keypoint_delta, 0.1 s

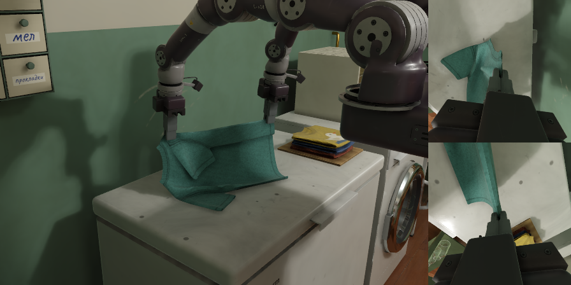R 176 361 1248, -6 99 12, -46 -13 88, 4. L -124 362 1091, -6 99 12, -45 -13 88, 4. Base. Camera 538, 0 33 94, 100 0 0

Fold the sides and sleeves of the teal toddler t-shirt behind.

R500501501500500497496499505 L499502501497500506501501498 B500500500
